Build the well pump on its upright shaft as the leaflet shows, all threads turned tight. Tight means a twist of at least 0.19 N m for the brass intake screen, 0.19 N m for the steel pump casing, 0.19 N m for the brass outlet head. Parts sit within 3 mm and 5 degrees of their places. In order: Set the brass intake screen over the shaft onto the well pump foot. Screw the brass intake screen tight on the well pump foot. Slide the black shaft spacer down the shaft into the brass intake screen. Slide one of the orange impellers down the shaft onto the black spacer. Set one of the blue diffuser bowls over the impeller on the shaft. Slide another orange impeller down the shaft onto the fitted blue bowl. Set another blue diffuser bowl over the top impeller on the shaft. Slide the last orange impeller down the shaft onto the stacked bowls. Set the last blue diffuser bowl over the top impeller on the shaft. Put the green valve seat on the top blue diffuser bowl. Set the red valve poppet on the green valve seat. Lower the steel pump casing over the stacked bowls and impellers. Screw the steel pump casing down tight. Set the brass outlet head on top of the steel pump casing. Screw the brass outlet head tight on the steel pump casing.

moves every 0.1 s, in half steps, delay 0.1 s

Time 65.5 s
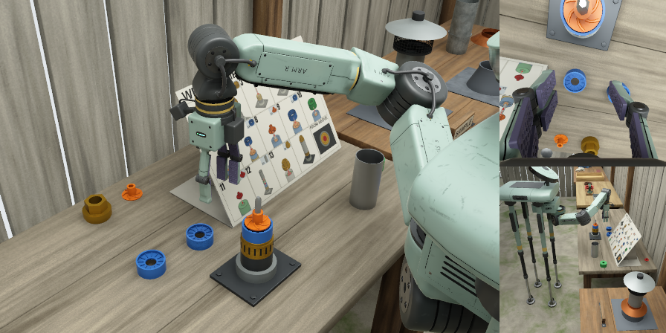C534 R486642449501600499458500409067e570606467

R465596535501412502500e484544513
R473592535501416502500
R482580531501434502500
R491556523501460502500
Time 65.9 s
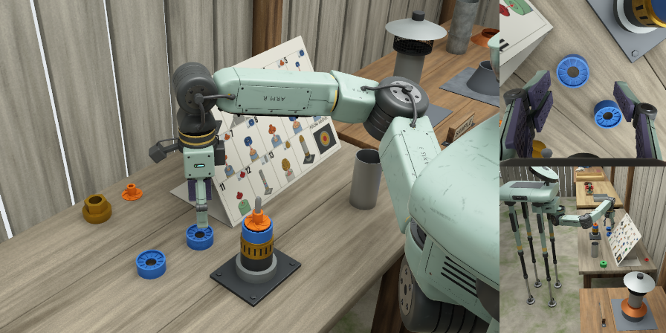C534 R477664457501600500526499404073e565618471

R498530511501482502500
R499512503501494502500
hold
hold
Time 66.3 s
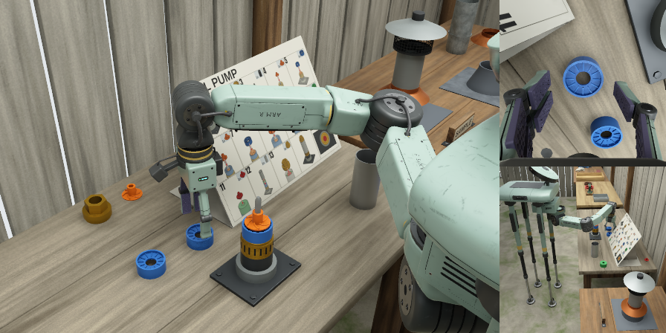C534 R477669460500600500538500408073e565621471

R500518500500500500500
R500536500
R502542499
R502534499
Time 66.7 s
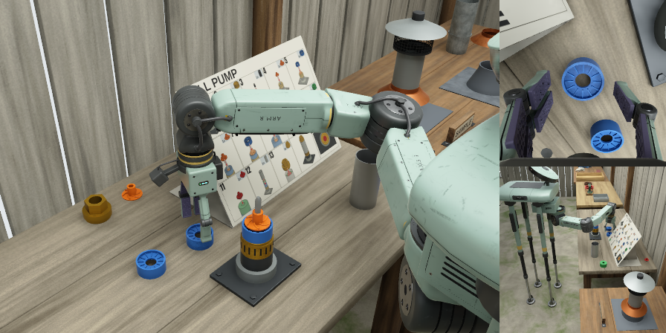C534 R477674459500600500538500408073e566623472

R500524500
R500518500500500500471
R500510500
hold
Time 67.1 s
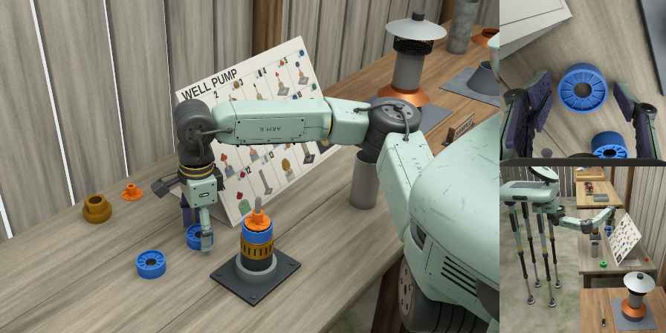C534 R477678459500600500538500408072e566625472

R500502500
hold
hold
R502474499
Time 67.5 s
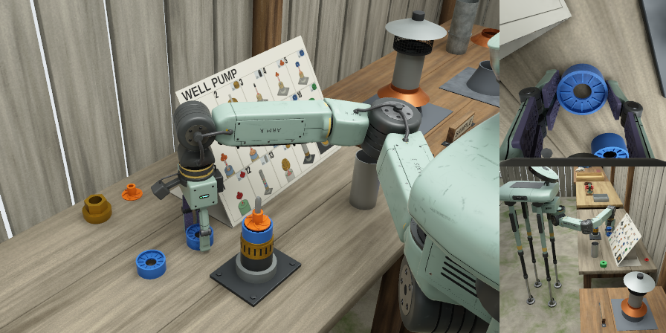C534 R477679459500600500538500408053e566625472

R502444496
R509414489
R517402482
R523398477
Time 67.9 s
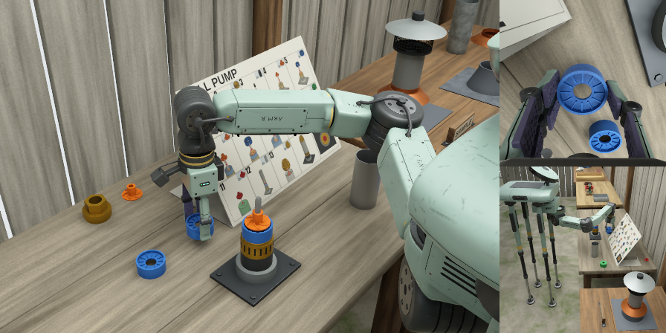C534 R478669458500600500538500408053e566620471

R528398474e520426480
R534402472e529422476
R541404468
R549410465
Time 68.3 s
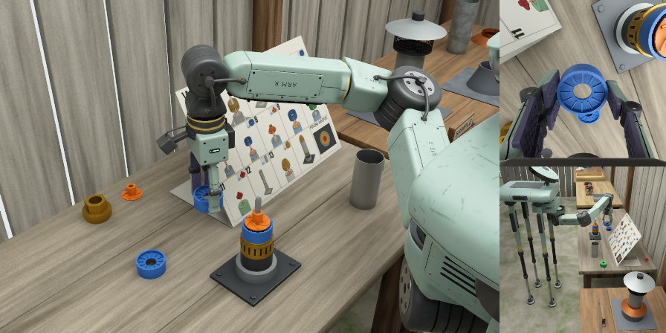C534 R484646452500600501538501408053e572604466

R555418464
R567436456
R575456450
R567484456
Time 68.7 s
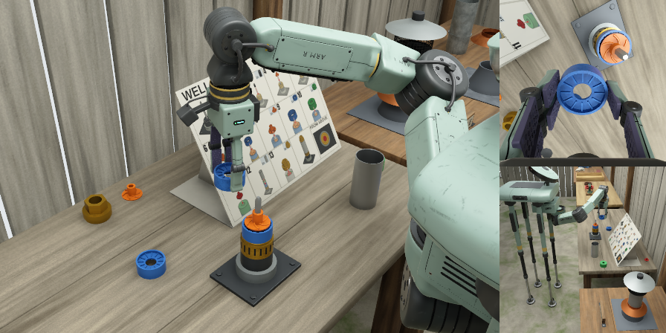C534 R496631444500600501538501408053e582597462

R550506467
R525516483
R508514494
R500508500
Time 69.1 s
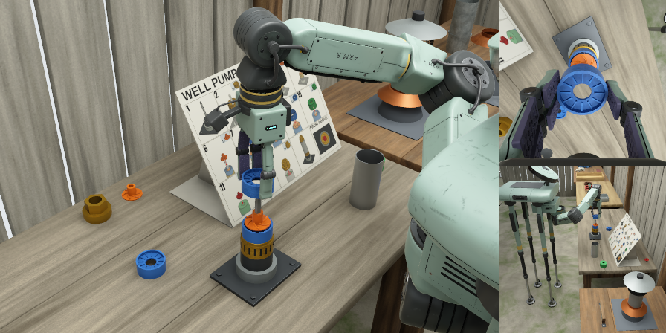C534 R505631438500600500538500408053e587598462

hold
hold
hold
R500526500
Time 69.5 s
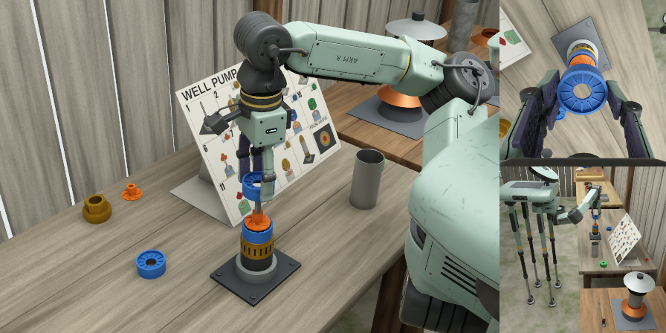C534 R505632438500600500538500408053e587599462

R501552502
R501564502
R500560500
R501548497
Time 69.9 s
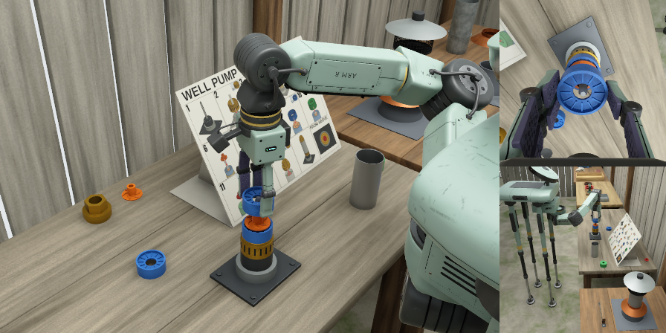C534 R505641439500600500538500408053e588602463

R502534499
R500522500
R500518500
R500512500
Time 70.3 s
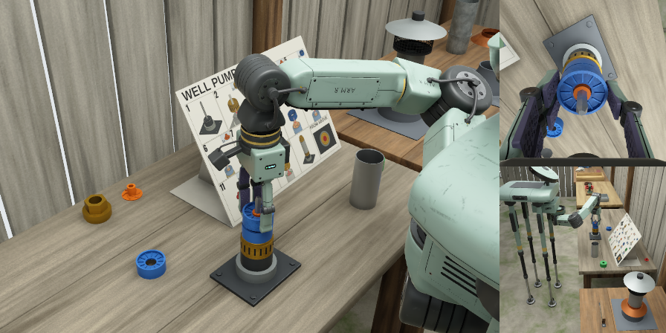C534 R505649438500600500538500408053e589606465

hold
hold
R500502500500500500510
R500502500500500500507
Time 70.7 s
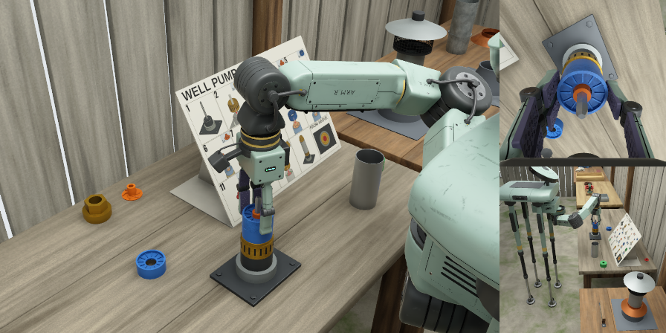C534 R505649438500600500538500408053e589607465

hold
R500500500
R500484500500500500508
R500454500
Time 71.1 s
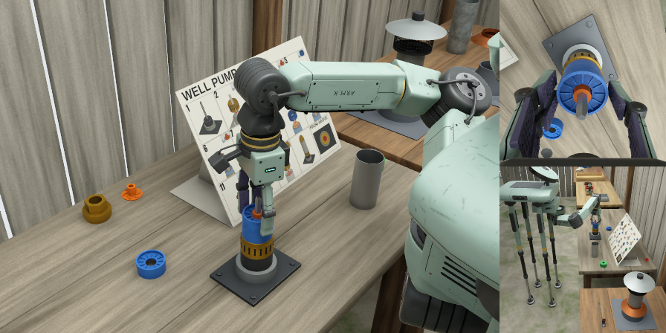C534 R505648438500600500538500408061e589606465

R497426502501498497500
R492414506502496496500
R472426519502490496500
R442446539502480496500
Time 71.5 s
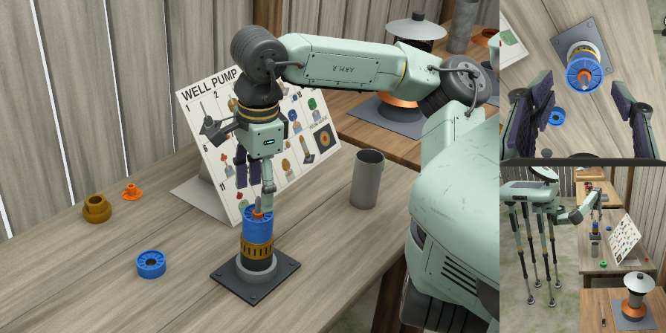C534 R504635439502600501540500408068e587601463

R418476554501472494472
R408502563504468495500
R407518566504466495500
R408528568505466497500
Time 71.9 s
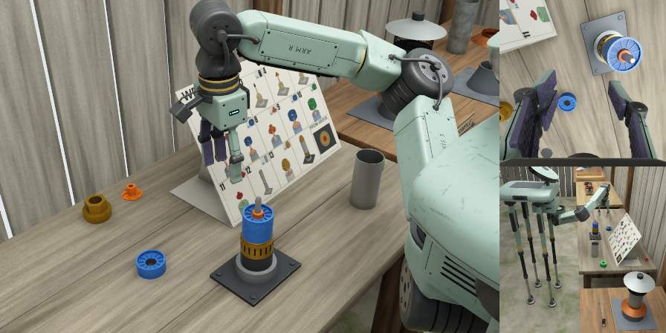C534 R488630450505600502557499418057e571598464

R409536570505468497500
R412542570506468498500
R412546570506468498500
R415550571506466498500
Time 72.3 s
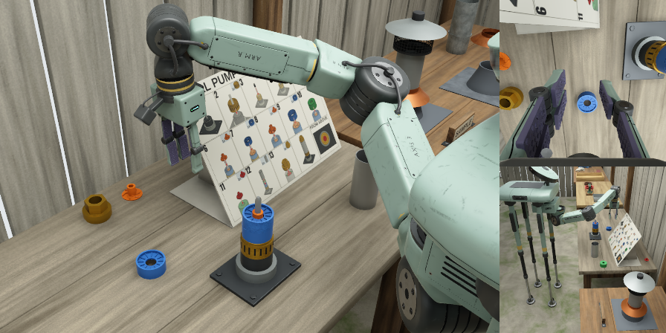C534 R470637464507600506574499433040e554603465

R418554568506468498500
R423556568506468498500
R424558570507468500500
R427562570507466500500
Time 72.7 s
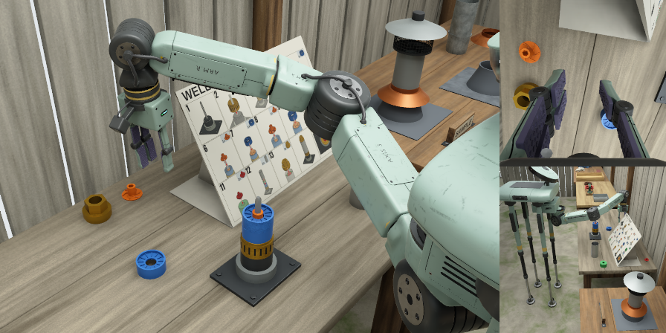C534 R454647478507599510587498451040e538608463

R428568572507466500500
R433570569507468500500
R443568562507472500500
R455560549506480501500
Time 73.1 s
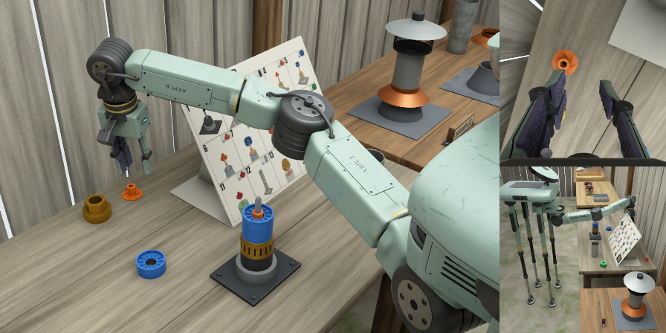C534 R440660492505599514596499471040e524615458

R472542533506488501500
R488520518
hold
hold
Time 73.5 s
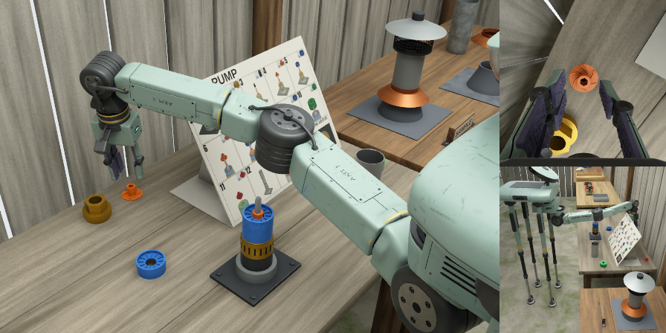C534 R435667497504598517598500478040e516620454

R500502500
hold
R500504500
R502520499500506500500
R503538498500512500500
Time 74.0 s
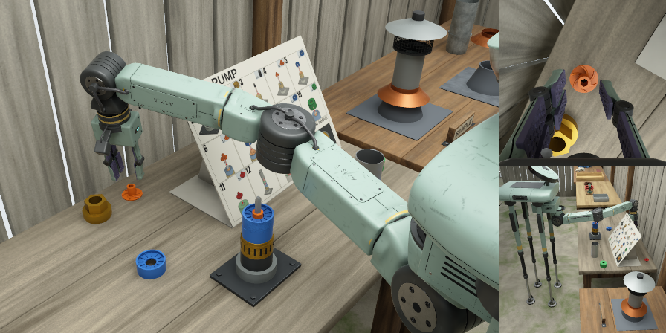C534 R435668497504598517598500478040e516621454

R502544499500512500500
R500536500500510500500
R499524498498506501500
R499518498498504501469
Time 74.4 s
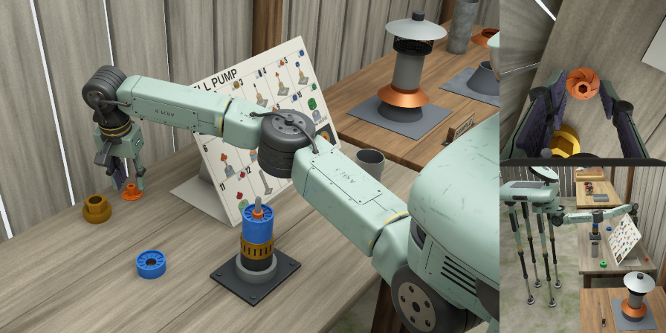C534 R436675497505598517596500471040e517624455

R500510500
hold
hold
R500500500
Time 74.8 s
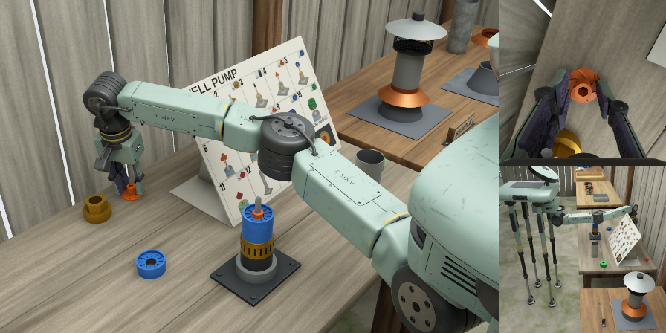C534 R435678497505599516595500469028e517625456

hold
hold
hold
hold
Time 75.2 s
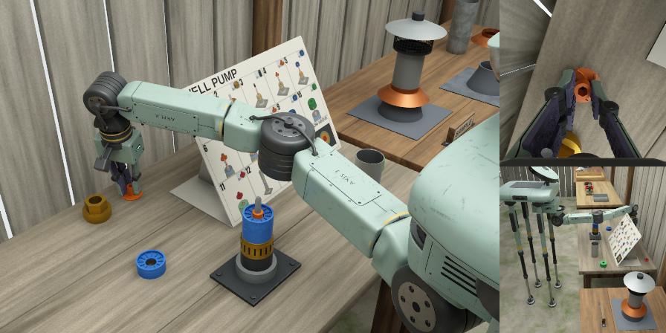C534 R435678497505599516595500469016e517625456

R501470494
R504440485
R519416463500498500500
R537416447502496499500
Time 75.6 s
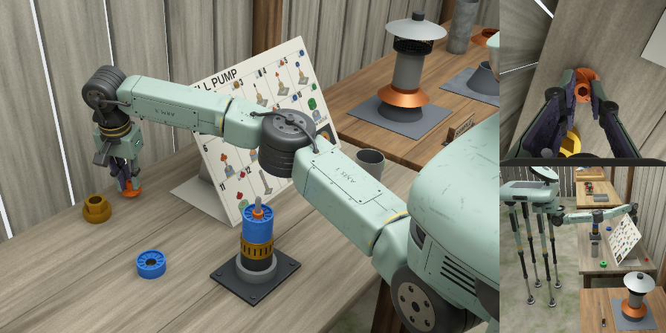C534 R436672496505599516595500470016e517622455

R555420438499496498500
R567424434499496498500
R573432433
R576438433497496499500
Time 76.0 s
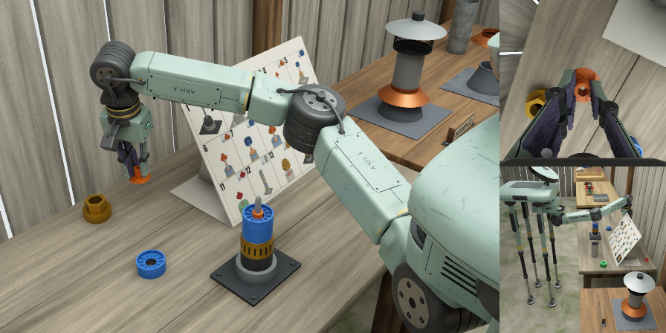C534 R445656484504598518596501472016e531613461

R580442435e571474517
R582444436498496497500
R584448435
R587450435499496498500
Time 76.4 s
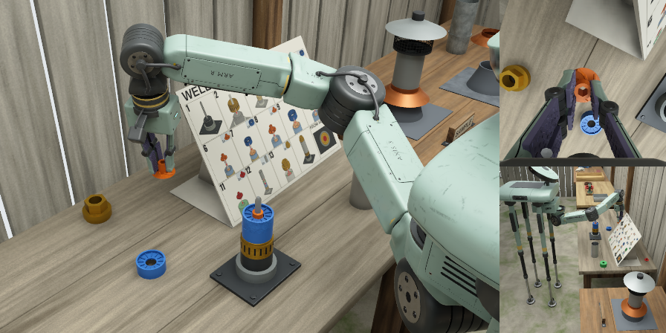C534 R463642469504598518597501476016e550605465

R590452436497496499500
R591456435
R591460435498498497500
R593466434498496497500
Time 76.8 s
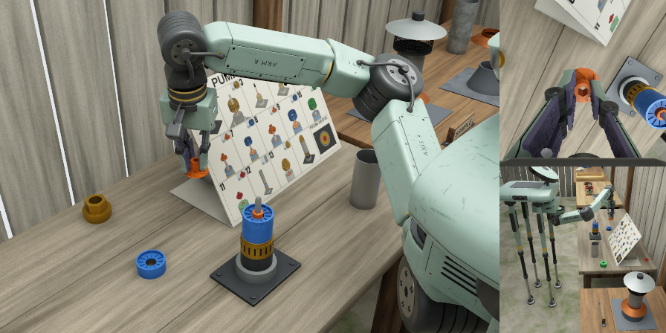C534 R479634457503598518597501477016e561601465

R595474433
R593484434497496499500e573482488
R575498446e569474481
R558508457e556480482
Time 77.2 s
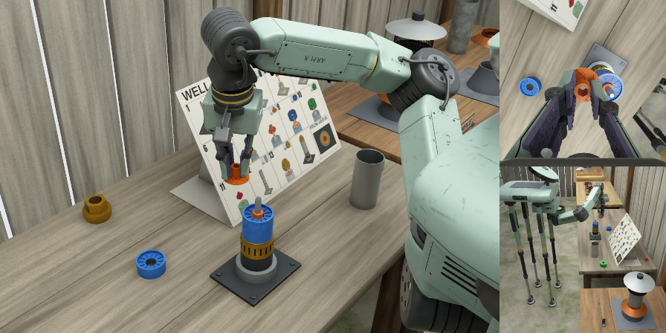C534 R497628444503598518598501480016e576597463

R531514477
R510512493499500498500
R500508500
hold
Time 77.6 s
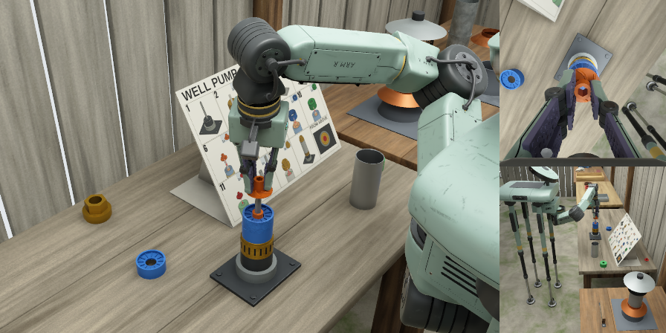C534 R505630438503598517598500481016e583595461

hold
hold
R499510498
R499522498500502500500
R498528501
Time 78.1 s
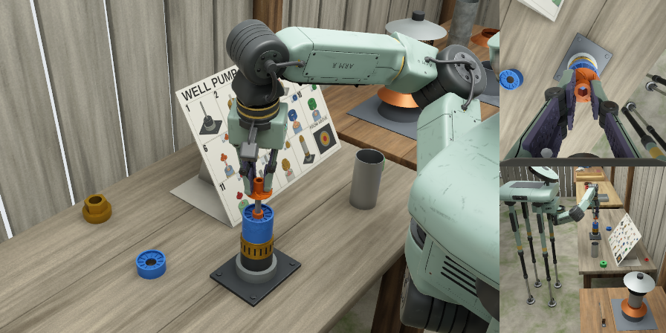C534 R505631438504598517598500481016e583596461

R498526501
R500530500
R500540500
R500544500
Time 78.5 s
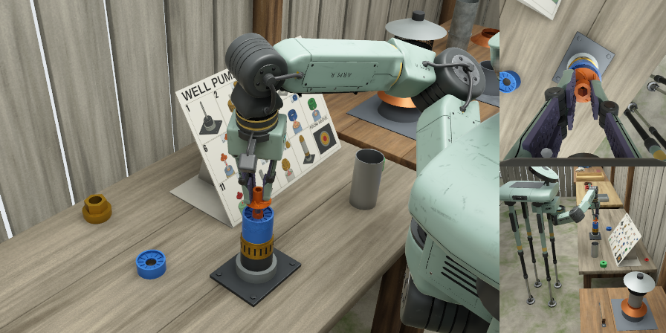C534 R505636438504598518598500480016e583597462

R500538500
R500530500
R500528500
hold
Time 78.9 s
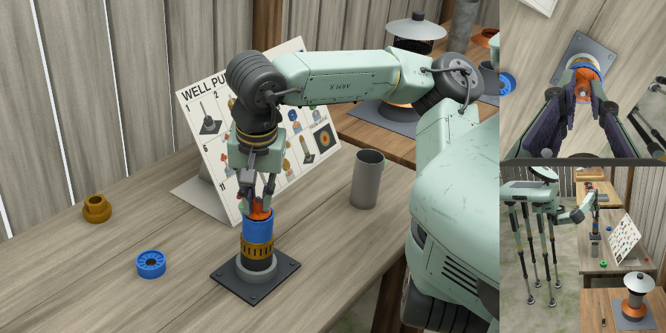C534 R505641438503598518598500480016e583600463

hold
R500514500
R500504500497500499510
R500502500497500499507
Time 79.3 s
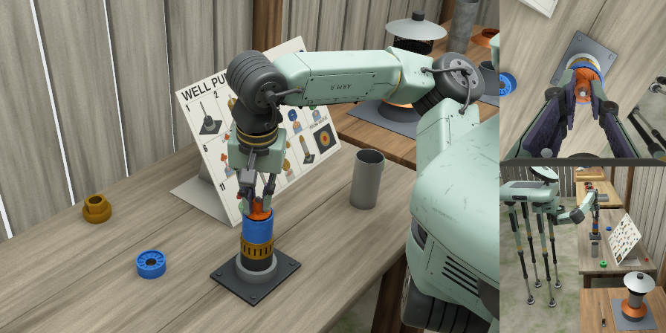C534 R505641438503598518598500480017e584600463

hold
hold
R498496501500500500511
R498474501
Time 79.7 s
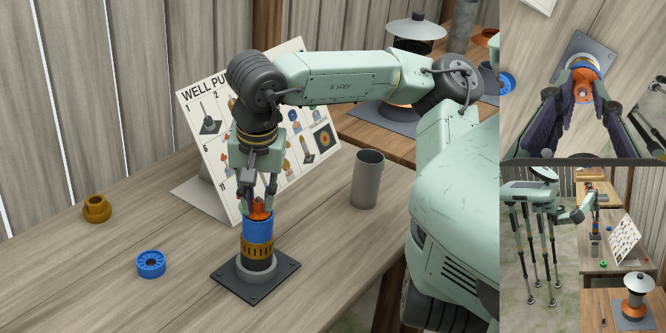C534 R505641438503599517598500480023e584600463

R496448501497500499500
R478436500496500501500
R454442499494500502500
R423472500494500502500
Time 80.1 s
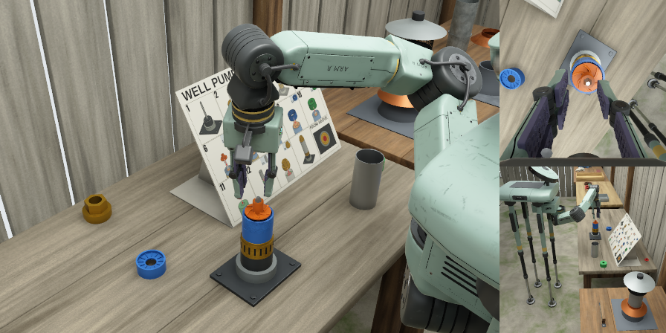C534 R500630438503599514598500480034e579595462

R403506499494500502539
R397536501494500502500
R403556502494500502500
R411572504492500503500
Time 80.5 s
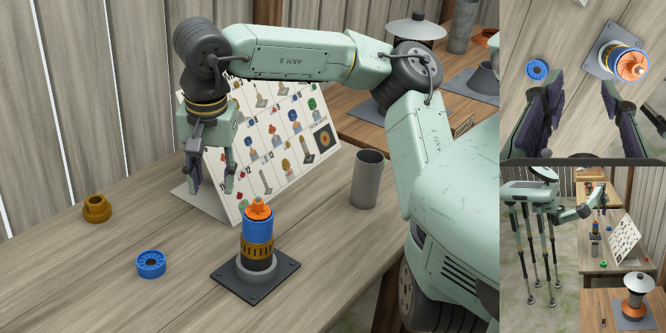C534 R483633438503599510598499480048e566595462

R416582503492500503500
R423588503495500503500
R430592503495500503500
R437598503493500504500
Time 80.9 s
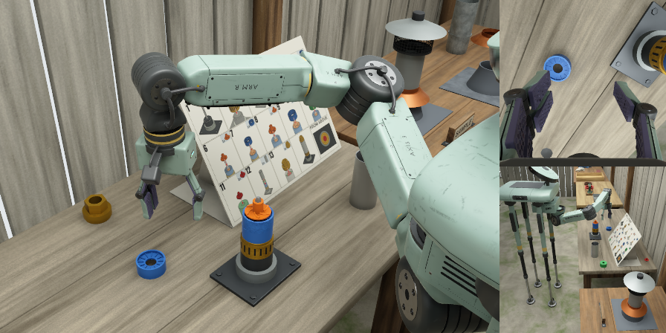C534 R467649439502600505598499480073e551602464

R445598503493500504500
R458578502495500503500
R471560500
R486534500
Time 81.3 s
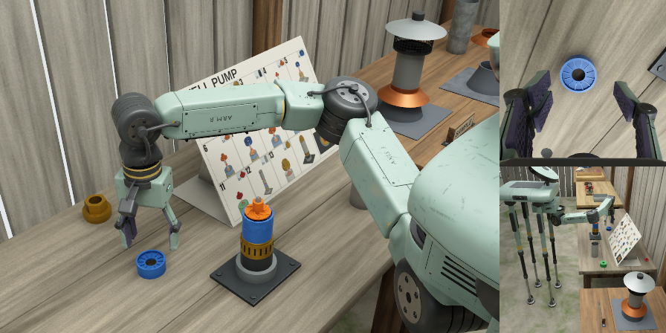C534 R456666439501600500598499479073e543612465

hold
hold
hold
hold
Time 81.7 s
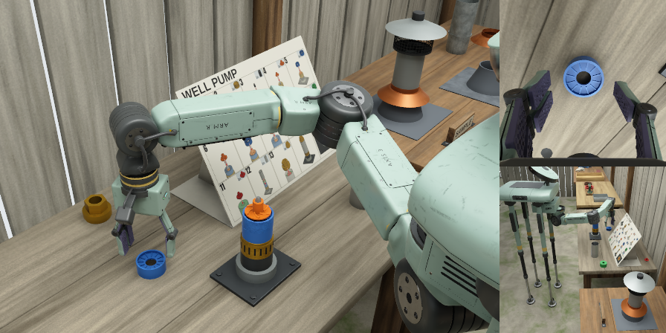C534 R455669439500600500598500480073e541614466

hold
R501518502
R501536502
R501544502
R500534500498500501500
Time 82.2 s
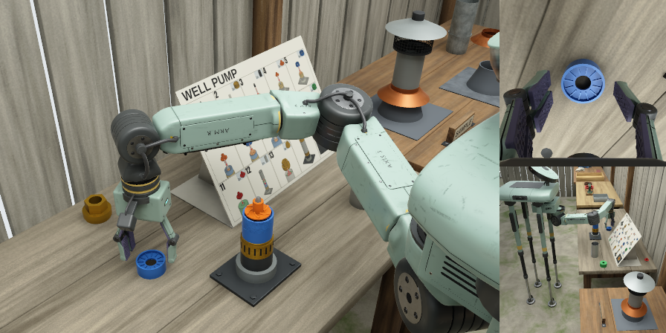C534 R455675440500600500598500480073e541617466

R502524499
R500516500500500500471
R500510500
hold
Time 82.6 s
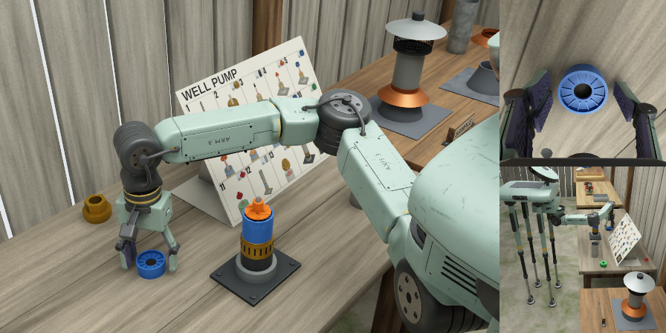C534 R455679439500600500598500480069e542619467

R500502500
hold
hold
hold
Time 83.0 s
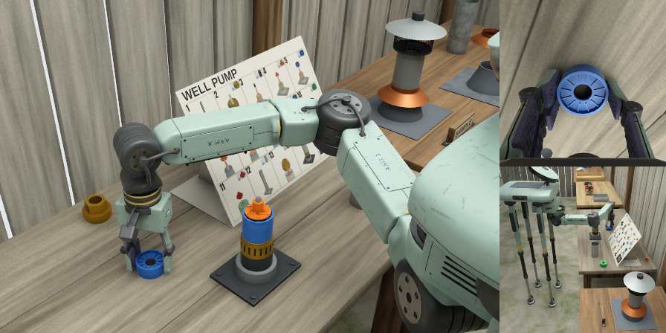C534 R455679439500600500598500480053e542619467

hold
hold
R504468499
R512434499
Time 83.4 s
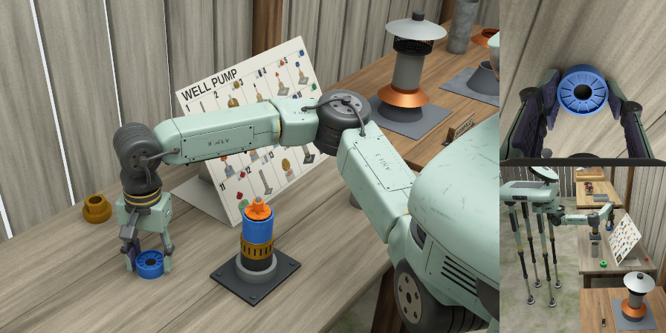C534 R456679439500600500598500480053e542619467

R526402500
R542394498
R554392498
R564394499
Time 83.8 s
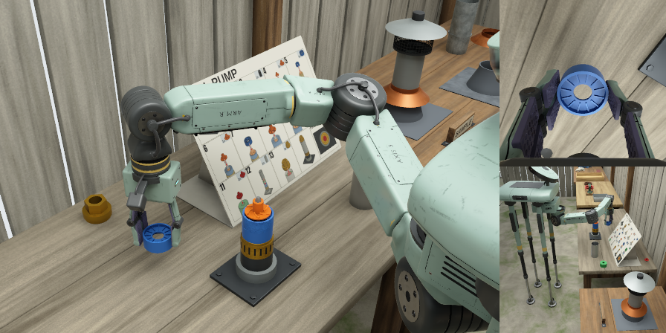C534 R463657439500600500598501480053e549608466

R573400498
R580406498
R585418499
R595424499
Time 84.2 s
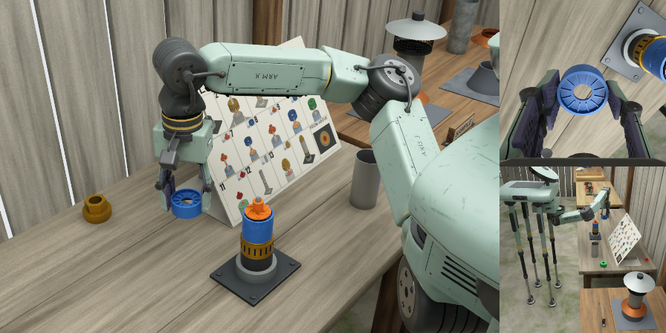C534 R479637439499600501598501480053e562600465

R605442500
R611460501
R597490501
R573510502
